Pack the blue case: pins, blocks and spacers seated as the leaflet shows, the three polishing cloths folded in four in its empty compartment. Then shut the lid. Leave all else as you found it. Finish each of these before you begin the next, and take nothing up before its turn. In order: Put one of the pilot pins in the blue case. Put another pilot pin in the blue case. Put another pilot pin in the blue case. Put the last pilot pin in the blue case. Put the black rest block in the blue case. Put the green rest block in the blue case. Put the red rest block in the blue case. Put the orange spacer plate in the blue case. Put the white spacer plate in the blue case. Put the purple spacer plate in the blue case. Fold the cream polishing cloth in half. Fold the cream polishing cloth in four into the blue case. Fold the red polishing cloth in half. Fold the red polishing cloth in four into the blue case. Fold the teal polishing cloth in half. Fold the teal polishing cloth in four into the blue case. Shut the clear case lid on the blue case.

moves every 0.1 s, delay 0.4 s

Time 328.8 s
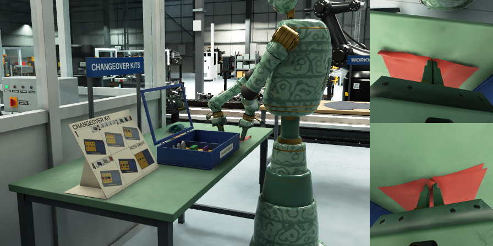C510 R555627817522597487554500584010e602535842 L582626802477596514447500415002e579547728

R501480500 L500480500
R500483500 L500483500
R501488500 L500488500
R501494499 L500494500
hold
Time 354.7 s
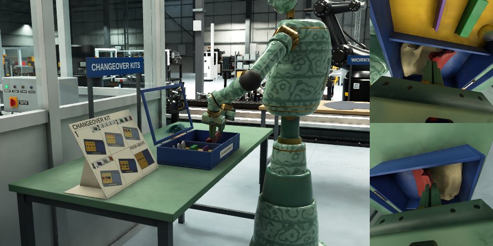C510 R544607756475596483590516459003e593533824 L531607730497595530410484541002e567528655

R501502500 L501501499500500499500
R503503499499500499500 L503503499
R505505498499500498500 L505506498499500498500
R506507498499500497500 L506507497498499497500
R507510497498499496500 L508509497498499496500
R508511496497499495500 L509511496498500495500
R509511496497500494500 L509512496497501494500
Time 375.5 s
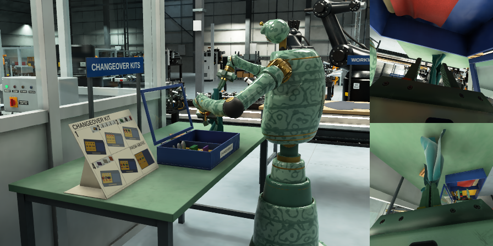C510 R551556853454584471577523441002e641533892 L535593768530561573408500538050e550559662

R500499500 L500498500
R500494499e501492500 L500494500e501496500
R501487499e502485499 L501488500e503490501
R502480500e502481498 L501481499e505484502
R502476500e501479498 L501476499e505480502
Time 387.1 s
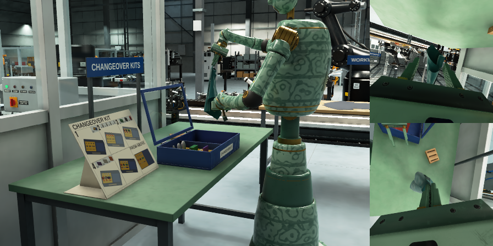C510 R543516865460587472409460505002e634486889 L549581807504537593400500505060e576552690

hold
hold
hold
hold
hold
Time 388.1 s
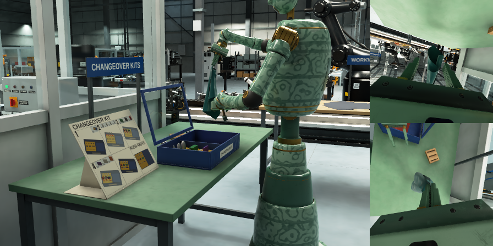C510 R543516865460587472409460505002e634486889 L549581807504537593400500505060e576552690

hold
hold
hold
hold
hold
hold
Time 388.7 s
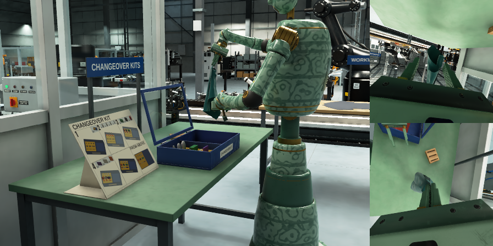C510 R543516865460587472409460505002e634486889 L549581807504537593400500505060e576552690

hold
hold
hold
hold
hold
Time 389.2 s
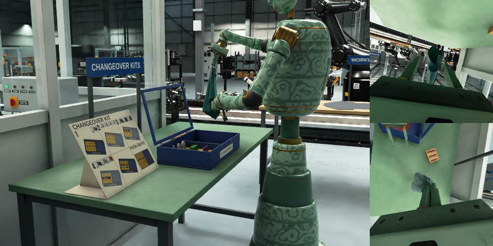C510 R543516865460587472409460505002e634486889 L549581807504537593400500505060e576552690

hold
hold
hold
hold
hold
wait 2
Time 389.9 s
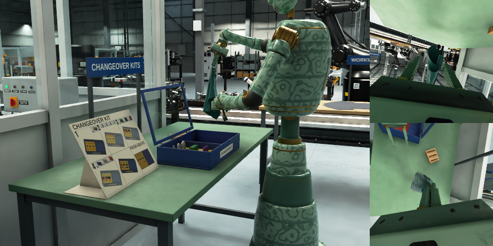C510 R543516865460587472409460505002e634486889 L549581807504537593400500505060e576552690

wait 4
R501499500500500499500
R501499500500499497500
R502500499500499495500
R502500499501498494500
R503499499501498493500
R503500499501498492500
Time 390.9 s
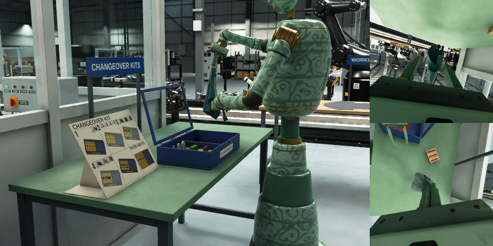C510 R543516865461588472408461505002e634486889 L549581807504537593400500505060e576552690

R503500499501498492500
R503500498500498492500
R503499499500498492500
R502499499501498493500
R502499499501499495500
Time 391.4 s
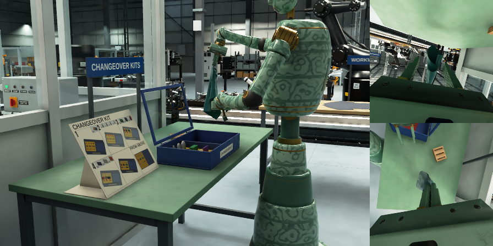C510 R544517865473592472404472502002e629484888 L549581807504537593400500505060e576552690

R502500499500499497500
R501500500500499498500
hold
hold
R501499499
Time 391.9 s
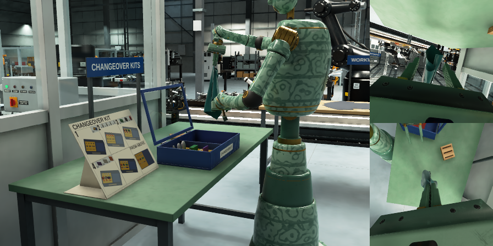C510 R545516864485595472401484498002e623482886 L549581807504537593400500505060e576552690

hold
hold
hold
hold
hold
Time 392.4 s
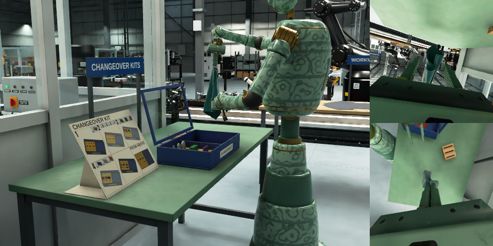C510 R545517864486595472401485498002e622482886 L549581807504537593400500505060e576552690

hold
hold
hold
hold
hold
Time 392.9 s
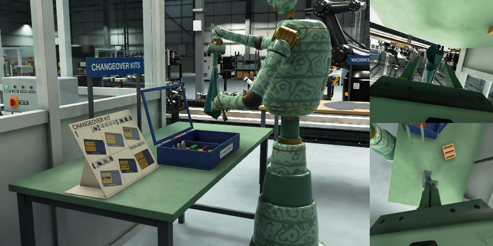C510 R545517864486595472401485498002e622482886 L549581807504537593400500505060e576552690

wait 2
R501499498 L500499500501500500493
R502498495 L499498501
R502496492 L499498502502500500494
R503495490 L498498503504501500500
R504495487 L498498504505501500500
R505494485 L497497505505501499500
R505493483 L497497505505502499500
R505492481 L496496505506502500500
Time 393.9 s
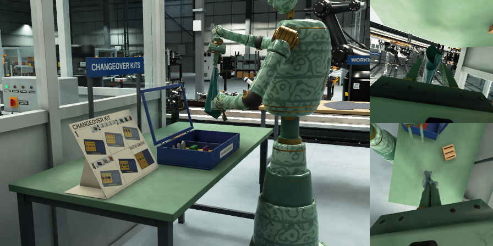C510 R546516863486595472401485498002e623481886 L549581808504536593400500505046e576552691

R505492481 L496496505506501500500
R506492481 L496497505506501499500
R506493481 L496497505506502499500
R506493481 L496497505506502500500
R505493482 L496496505506501500500
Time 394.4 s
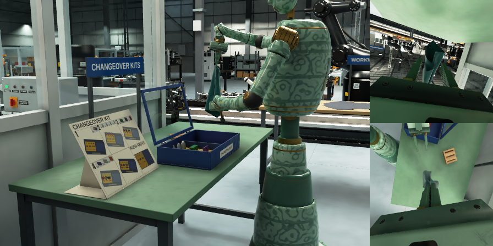C510 R548513854486595472401485498002e623479886 L547579811507526596400500508046e578553695

R504493484 L497497505506501499500
R504494486 L497497504505501499500
R504495488 L498497503504501500500
R503496491 L498498502
R502497494 L499499502501500499500
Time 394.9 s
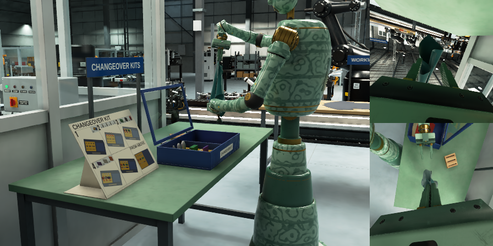C510 R551509844486595472401485498002e622477886 L545578813510515598401500511046e580554701

R501498497 L499499501501500499500
hold
hold
hold
hold
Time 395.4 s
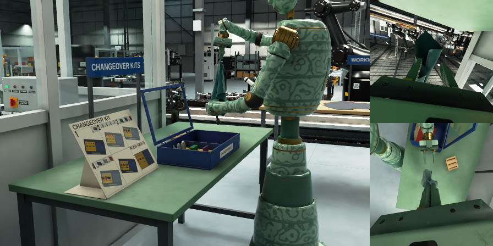C510 R552507839486595472401485498002e621475885 L544577815512509599401500512046e581554705

hold
hold
hold
hold
hold
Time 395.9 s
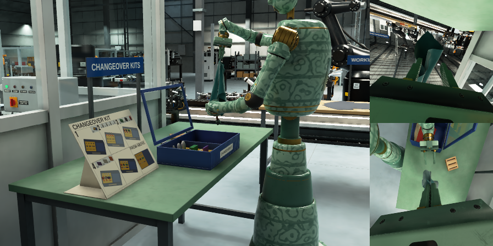C510 R552506838486595472401485498002e621475885 L543577815512509599401500512046e581554706

hold
hold
hold
hold
hold
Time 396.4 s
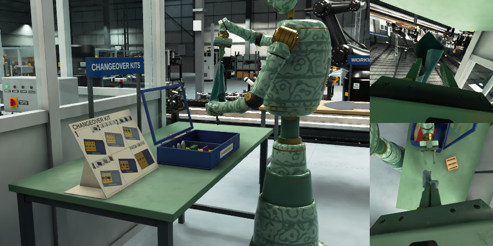C510 R552507839486595472401485498002e621475885 L543577815512509599401500512046e581554706

hold
hold
hold
hold
hold
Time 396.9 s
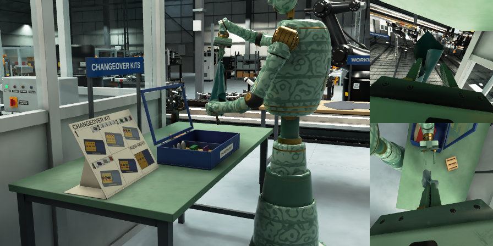C510 R552507839486595472401485498002e621475885 L543577815512509599401500512046e581554706

hold
hold
hold
hold
hold
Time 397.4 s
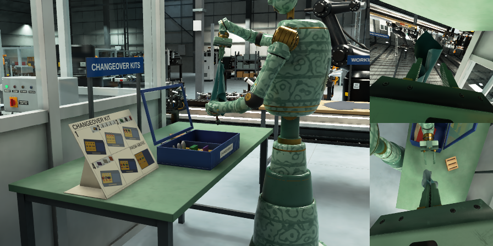C510 R552507839486595472401485498002e621475885 L543577815512509599401500512046e581554706

hold
L501500503500501501500
L502500507500502501500
L503500514500503500500
L504500520500503500500
L505500524500504500500
L505500525500504500500
L505500522500503500500
L505500517500502500500
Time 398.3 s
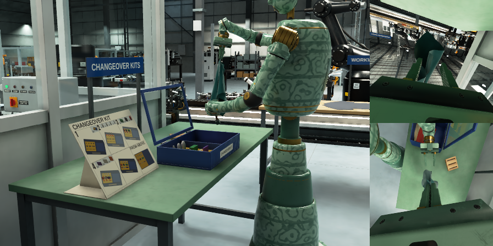C510 R552506838486595472401485498002e621475885 L544577818515509599401500515046e580553709

L504500511
L502500506
hold
L500500500
hold
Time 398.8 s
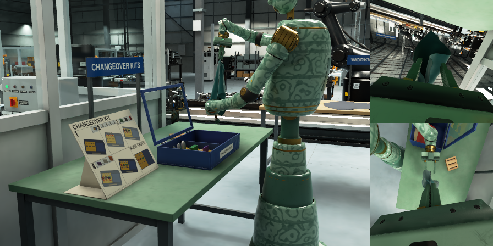C510 R552507839486595472401485498002e621475885 L547577830521508597402500521046e578548723

hold
L500500500500501500492
hold
L500499500500500500492
hold
L501499499500500501492
hold
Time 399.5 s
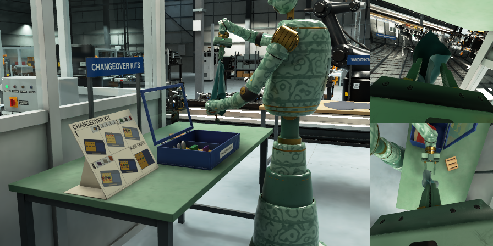C510 R552507839486595472401485498002e621475885 L547578832521508597402500521038e578548725

L501500500500500500492
hold
L500500500500500500494
hold
L500499499500500500497
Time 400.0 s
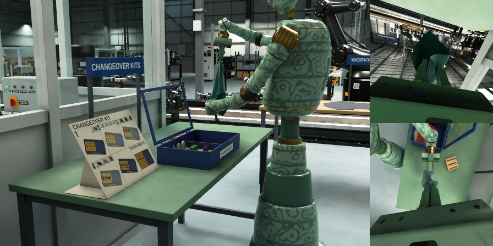C510 R552506839486595472401485498002e621475885 L547577832521508597402499522022e578548725

hold
hold
hold
L500500500500500500497
hold
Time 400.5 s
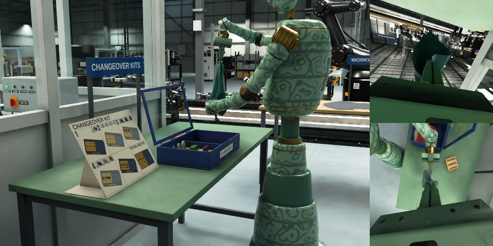C510 R552507839486595472401485498002e621475885 L547578832521508597402499522002e578548725

hold
hold
hold
hold
hold
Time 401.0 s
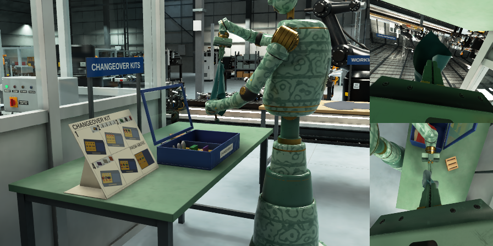C510 R552507839486595472401485498002e621475885 L547578832521509597402499522002e578548725

R502502500501498501500 L500499497498500501500
R503504502501496503500 L499499493496500501500
R505505504502493505500 L498499489494500502500e492502480
R507507505503490506500 L499498486492500502500e489501476
R508509506503488507500 L499498484491500503500e487499473
R508511506503487507500 L498498482490500503500e485497473
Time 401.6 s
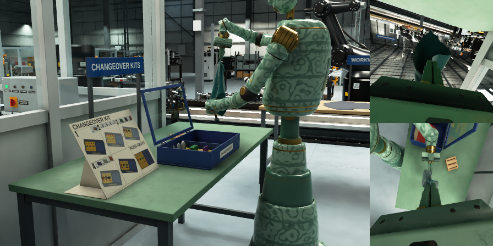C510 R553507839486595472401484495002e622476885 L547577831521511597402499521002e577548724

R508511507504487508500 L498498482489501504500
R508511507504486508500 L498497482489501504500
R509511506504486508500 L498496482490500504500
R508512505504486507500 L498496482490500504500
R508512505504486507500 L499496483489501504500
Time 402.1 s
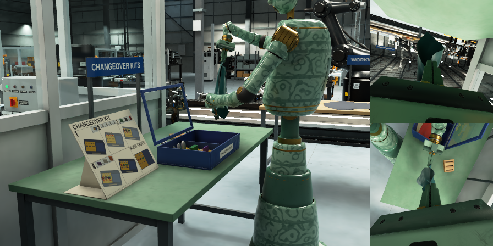C510 R556512842479594474407473475002e628480888 L546577823520527594402498521002e572548711

R507512505504486507500 L498495484489501504500
R507513505505486506500 L498494484489500504500
R507513504505486506500 L499494484489500504500
R507513503505486506500 L499494484489501504500
R507513503505486506500 L499494485489501504500
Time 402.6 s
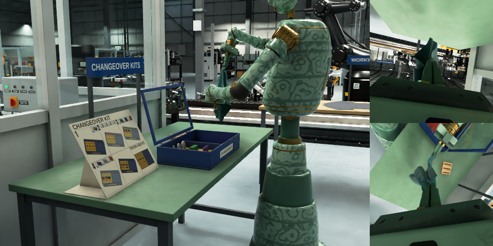C510 R560518845473593475422463450002e637485890 L545575814517547587403495522002e563542699

R507513504505486506500 L499494485489501505500
R507514503505485506500 L500494486490501505500
R507515503506485505500 L500493486490500505500
R507515502506486505500 L500493486489501505500
R506515502506486504500 L500492487489501505500
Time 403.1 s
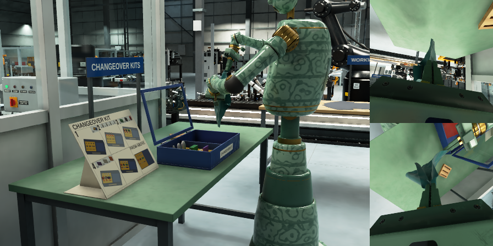C510 R564526847469592476442461428002e644489891 L544572805513564575403492524002e555535694

R506516502506485504500 L500492487490501505500
R506517501506485504500 L500492488490501505500
R507517501506486504500 L500491488489501505500
R507517500506486503500 L501491489489501505500
R506518500506485503500 L502490490490501506500
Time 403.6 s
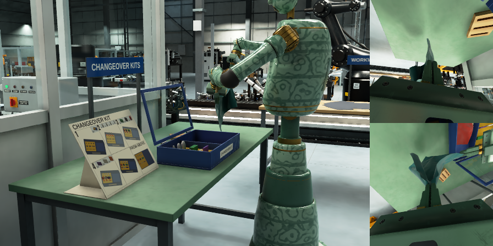C510 R567534849467592477468466412002e650491891 L544568798507578562404487527002e550528692

R505519499506485503500 L502490491490501506500
R505520498506485502500 L502490491490501505500
R505520497506485502500 L502490491490501505500
R505520497506485502500 L502491492489501506500
R505518496505487502500 L502491493490501505500
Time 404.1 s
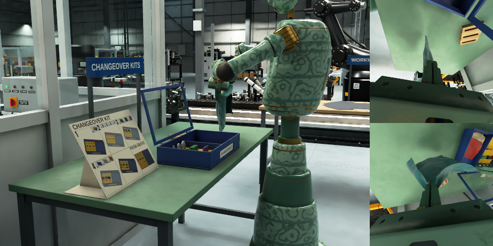C510 R570544849468592478495475403002e653492891 L544564792499589546406483531002e545520694

R504516497505488501500 L502492494492501504500
R503512497504491501500 L502493495494501504500
R502508498503494501500 L501495496496501503500
R502504499501496500500
L501499499499500500500
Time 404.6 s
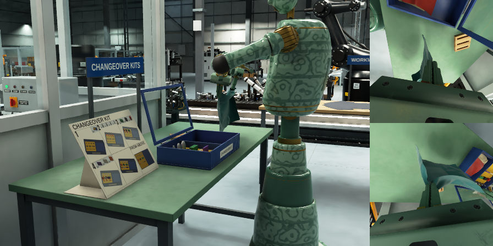C510 R572555848470593479522486403002e653496890 L545559788491595529409480535002e541511699

R500500500500500500500
hold
hold
hold
hold
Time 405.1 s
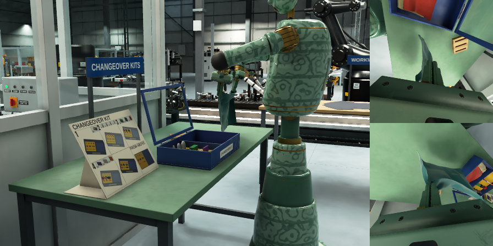C510 R573558848472594480530489405002e653497890 L546557787488596524410479537002e539508702

hold
hold
hold
hold
hold
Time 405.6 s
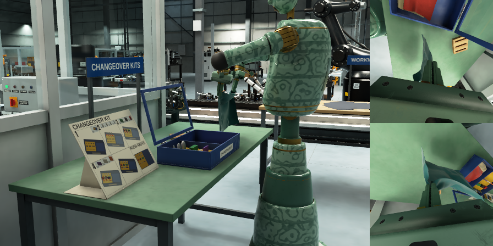C510 R573558847472594480530489405002e653497890 L546557787488596524410479537002e539508702

hold
hold
hold
hold
hold
